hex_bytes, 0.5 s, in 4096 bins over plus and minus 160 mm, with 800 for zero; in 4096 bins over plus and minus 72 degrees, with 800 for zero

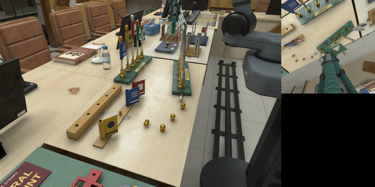R 168 183 1028, 0 100 1, 10 -1 100, 17. Base. Camera 535, 0 52 86, 100 0 0

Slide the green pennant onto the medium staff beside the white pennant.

568C9B5E580980872CE49800800800
